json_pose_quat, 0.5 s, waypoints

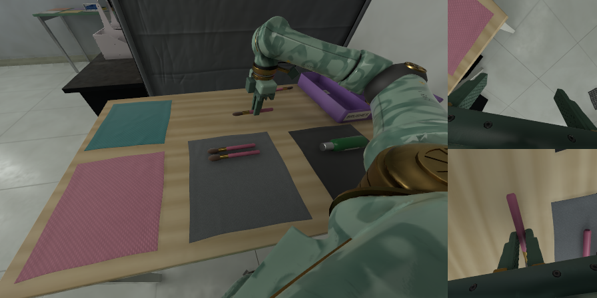R 511 -432 57, 4 -1 -100, -87 48 -4, 12. L 591 355 211, 0 0 -100, 0 100 0, 110. Base. Head -40 49. Camera 233 -50 370, 50 -43 -75, -65 -76 0
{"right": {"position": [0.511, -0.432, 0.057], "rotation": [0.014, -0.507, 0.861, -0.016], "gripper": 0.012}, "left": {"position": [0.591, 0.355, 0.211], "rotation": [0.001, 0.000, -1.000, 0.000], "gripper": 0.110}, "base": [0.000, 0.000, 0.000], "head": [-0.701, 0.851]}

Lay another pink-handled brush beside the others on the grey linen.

{"right": {"position": [0.426, -0.285, 0.059], "rotation": [0.009, -0.500, 0.866, -0.003], "gripper": 0.000}, "left": {"position": [0.591, 0.356, 0.211], "rotation": [0.000, 0.000, -1.000, 0.000]}}
